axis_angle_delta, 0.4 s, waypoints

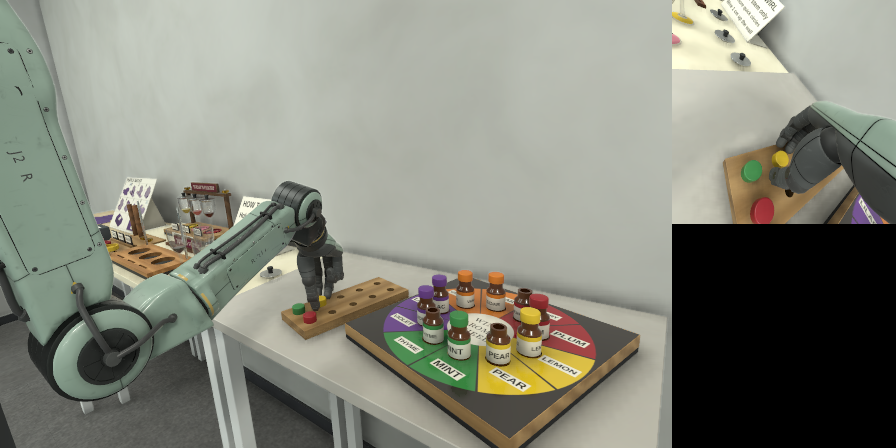R 404 341 38, -1 0 -100, 46 89 0, 35, tips 20 29 149, 31 83 150, 8 83 150, -13 48 79. Base. Camera 307 -401 384, 19 95 -24, 97 -22 -8

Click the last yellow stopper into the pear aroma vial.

position: 0.0 0.0 -0.1; rotation: 0.31 -0.93 -0.20 0.1; gripper: 2.1; thumb: 0.0 0.7 0.0; index: 0.0 -0.8 0.0; middle: 0.0 -0.8 0.0; ring: 0.0 0.1 0.0
